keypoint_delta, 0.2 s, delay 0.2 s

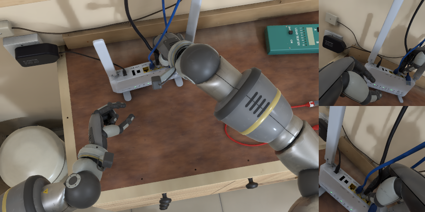R -1 808 355, -15 99 -3, -38 -3 93, 0, tips 8 33 103, 13 48 106, 5 38 52, -9 36 47, -18 35 43. L -76 822 237, 73 42 54, 59 0 -81, 10, tips 12 -24 105, 13 -55 106, 5 -36 62, -8 -34 55, -18 -32 50. Camera 916, 0 96 29, 100 0 0

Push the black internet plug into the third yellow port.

R500502501499500498499500498t510532482i508464477m500499501r500500500l501499500 L500500500t500500500i500499500m500500500l500500500
